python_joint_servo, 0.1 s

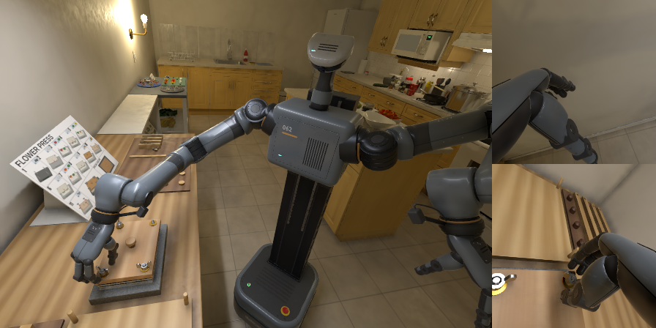R joints 43 42 -30 77 47 -64 13, 727 -268 957, 0 0 -100, 97 23 0, 35, tips 17 21 123, 26 72 125, 6 73 124, -13 40 66. L joints 60 136 -60 130 -97 71 -99, 379 443 1116, -1 0 -100, -50 -87 1, 96, tips 17 13 122, 29 -106 123, 6 -107 125, -18 -107 121. Torso joints 694. Camera 839 223 1548, -72 -45 -53, -57 82 8
right.servo_j([0.755, 0.728, -0.526, 1.347, 0.825, -1.109, 0.233])
right.gripper.move(0.035)
right.move_thumb(0.017, 0.021, 0.123)
right.move_index(0.026, 0.072, 0.125)
right.move_middle(0.006, 0.073, 0.124)
right.move_ring(-0.013, 0.040, 0.066)
left.servo_j([1.056, 2.371, -1.049, 2.271, -1.695, 1.246, -1.724])
left.gripper.move(0.096)
left.move_thumb(0.017, 0.013, 0.122)
left.move_index(0.029, -0.106, 0.123)
left.move_middle(0.006, -0.107, 0.125)
left.move_ring(-0.018, -0.107, 0.121)
torso.move(0.694)

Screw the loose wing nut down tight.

right.servo_j([0.756, 0.727, -0.526, 1.346, 0.825, -1.109, 0.233])
right.gripper.move(0.027)
right.move_thumb(0.017, 0.025, 0.123)
right.move_index(0.026, 0.067, 0.125)
right.move_middle(0.006, 0.068, 0.124)
right.move_ring(-0.013, 0.041, 0.066)
